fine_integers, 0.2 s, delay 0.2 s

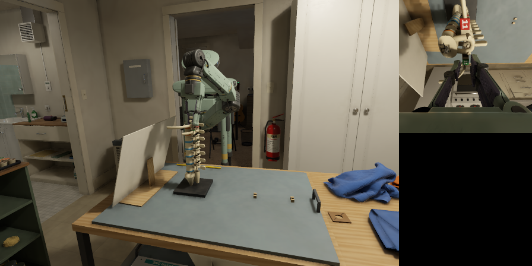R 786 133 1185, 29 0 -96, 3 100 1, 21. Base. Camera 1627 412 1355, -93 -28 -24, -27 96 -4
78558,13302,118485,378,28490,66,2133,0,0,0

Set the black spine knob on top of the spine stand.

78266,13220,119733,322,28129,-53,2264,-6,-5,0
